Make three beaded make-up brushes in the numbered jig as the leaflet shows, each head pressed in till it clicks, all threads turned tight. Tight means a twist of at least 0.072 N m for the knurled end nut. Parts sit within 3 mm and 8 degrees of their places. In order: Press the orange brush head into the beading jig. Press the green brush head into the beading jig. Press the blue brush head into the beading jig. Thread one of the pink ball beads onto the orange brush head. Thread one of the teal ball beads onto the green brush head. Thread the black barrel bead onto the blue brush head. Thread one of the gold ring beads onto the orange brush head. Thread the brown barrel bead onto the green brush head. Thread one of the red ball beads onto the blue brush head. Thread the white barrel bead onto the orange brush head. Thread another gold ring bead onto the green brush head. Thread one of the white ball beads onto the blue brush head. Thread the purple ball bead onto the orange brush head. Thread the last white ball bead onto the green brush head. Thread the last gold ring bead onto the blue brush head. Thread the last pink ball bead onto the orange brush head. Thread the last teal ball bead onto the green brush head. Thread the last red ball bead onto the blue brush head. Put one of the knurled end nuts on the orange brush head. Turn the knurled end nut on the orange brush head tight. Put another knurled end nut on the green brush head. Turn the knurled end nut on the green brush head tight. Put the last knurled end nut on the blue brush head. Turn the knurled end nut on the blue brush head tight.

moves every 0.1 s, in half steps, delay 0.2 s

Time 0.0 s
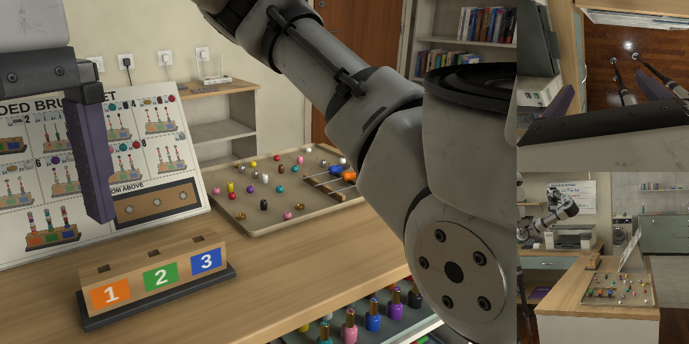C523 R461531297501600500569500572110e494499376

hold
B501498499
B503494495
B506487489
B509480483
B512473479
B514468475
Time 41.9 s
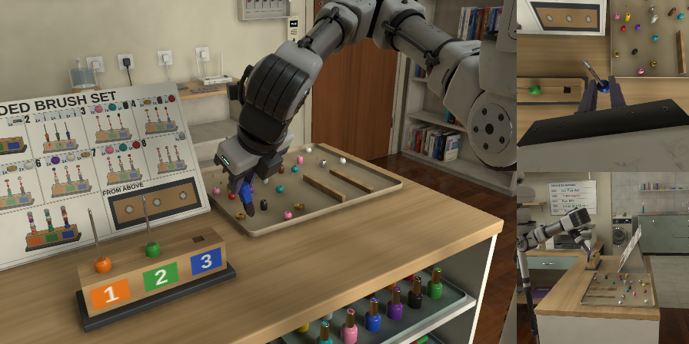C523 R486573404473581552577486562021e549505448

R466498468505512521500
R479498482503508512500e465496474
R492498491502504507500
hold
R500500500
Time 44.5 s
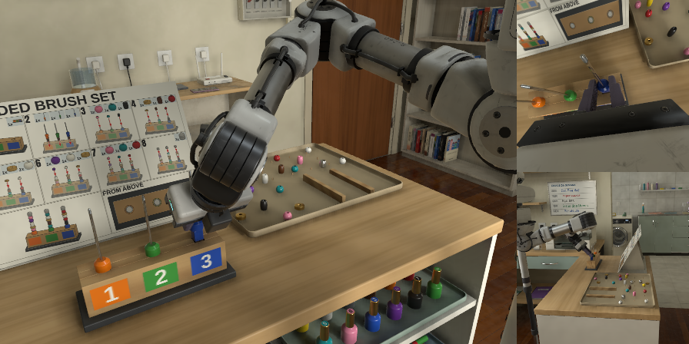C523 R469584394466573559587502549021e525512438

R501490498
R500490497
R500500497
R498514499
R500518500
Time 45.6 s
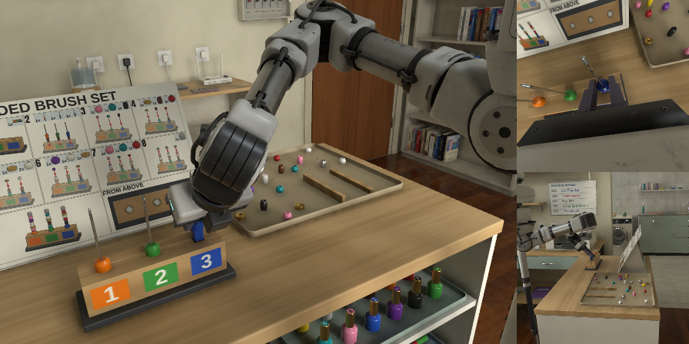C523 R469584394466573559587502549021e525513438

R498492503
R499506502
R499518502
R497518500
R499516502
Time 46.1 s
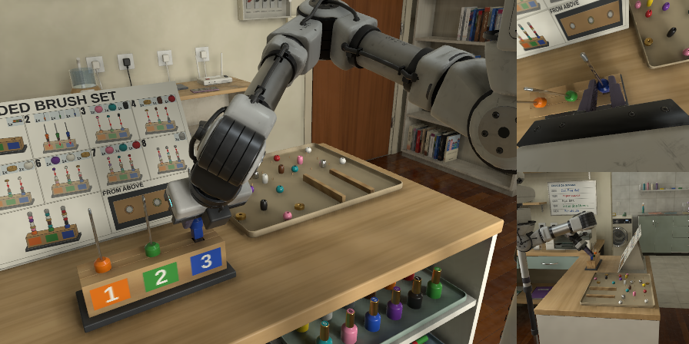C523 R469583395466574558587502549021e526512438

R499514502
R499514502
R499512502
R500504500
R501494498
R502492497
R502492494
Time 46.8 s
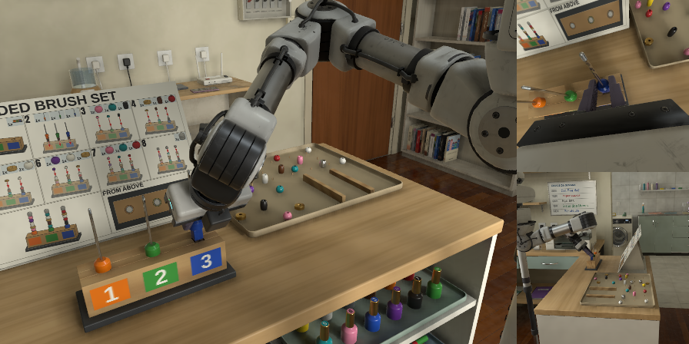C523 R469584394466574559587502549021e525512438

R501506496
R500518497e492504494
R500518500
R500514500
hold
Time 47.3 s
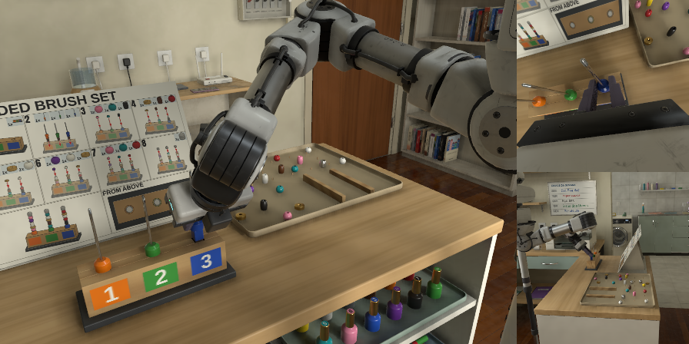C523 R469584394466573559587501549021e525512438

hold
R499502502
R498494503
R496490505
R496492505
R496504505
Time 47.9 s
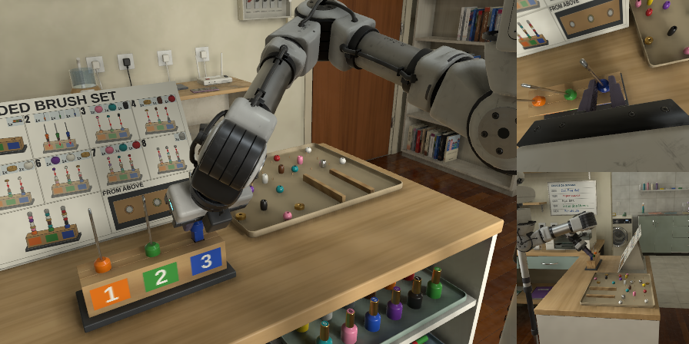C523 R469584394466574558587501549021e525512438

R498518503
R498520503
hold
hold
R500504500
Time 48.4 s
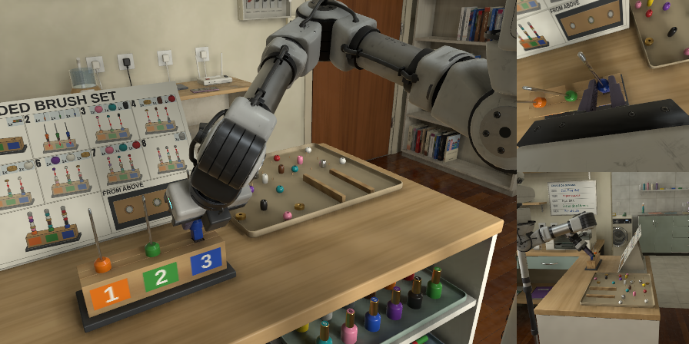C523 R469584394466573559587502549021e525513438

R501496498
R504492495
R505494494
R504506495e495496494
R501518498
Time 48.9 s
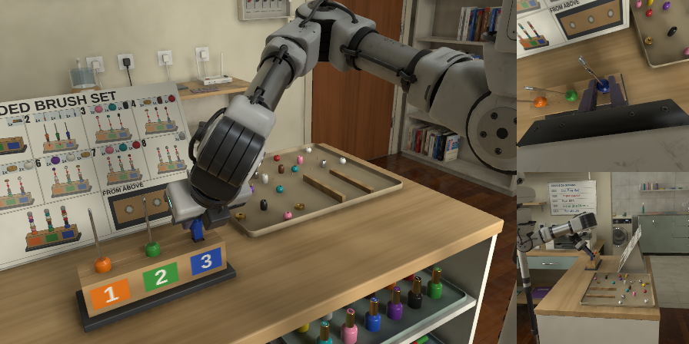C523 R469583394466574558587502549021e526513438

R501518498
hold
hold
hold
R499502504
R497492508
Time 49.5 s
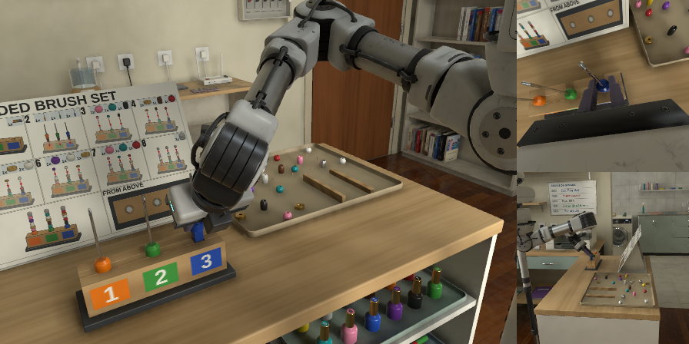C523 R470584393466573559587502549021e524512437

R496490509
R497492508
R496504505
R496514505
R496516505
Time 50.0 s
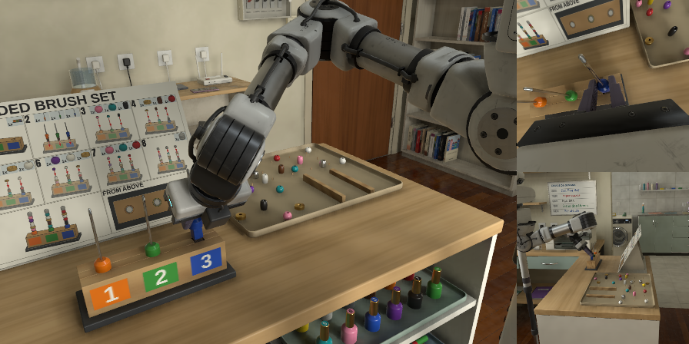C523 R469584394466575557587502549021e526512439

hold
R498516506
hold
R498514506
R500506503
R501496498e499490494
R505494494
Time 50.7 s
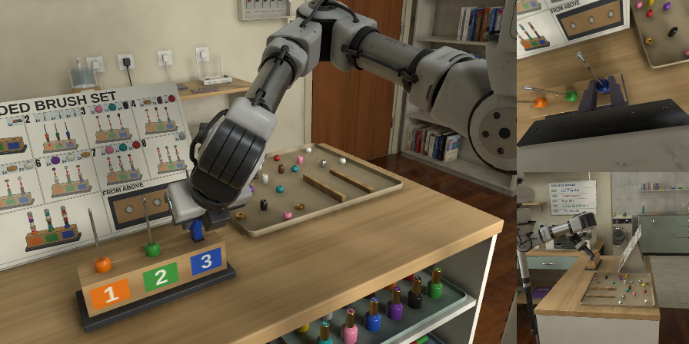C523 R469584394466573558587502549021e525513438

R506494492
R505506494
R502516497
R501518498
hold
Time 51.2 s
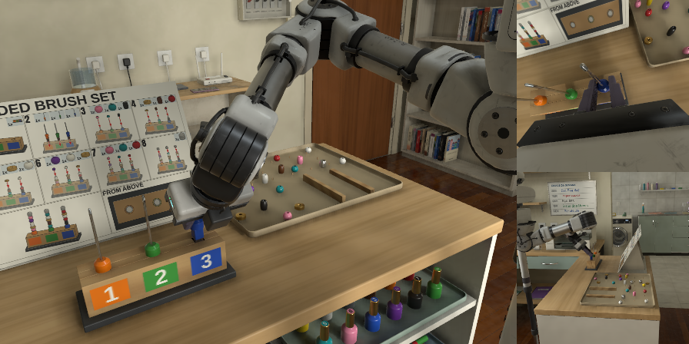C523 R470583393466574558587502549021e525512438

hold
hold
R499504502
R498494503
R498484503
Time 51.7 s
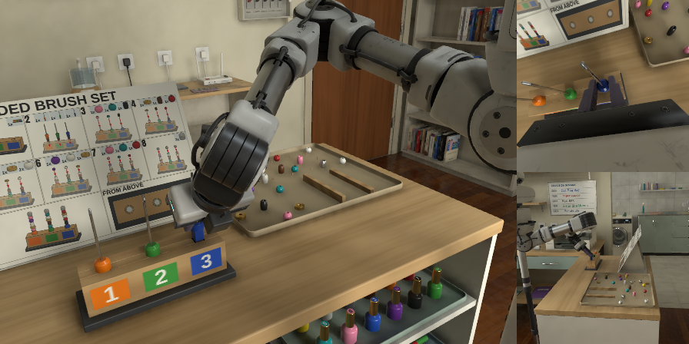C523 R470584393466573559587502548021e524512437

R499478504
R499482502
hold
hold
hold
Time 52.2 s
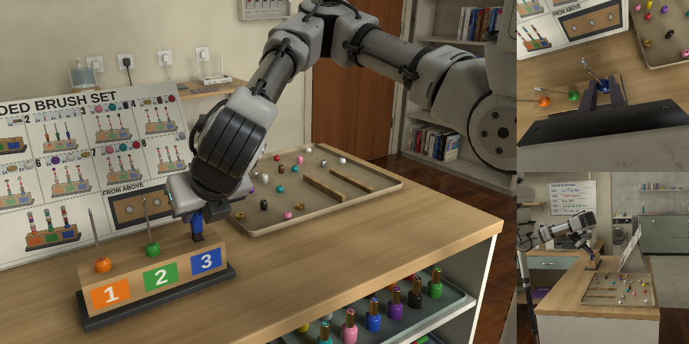C523 R469581394466574558587502549021e526511438

hold
R500502500500506500500
R500504497500512500500e485500489
R500508497
R498514499500504500500
R497524500
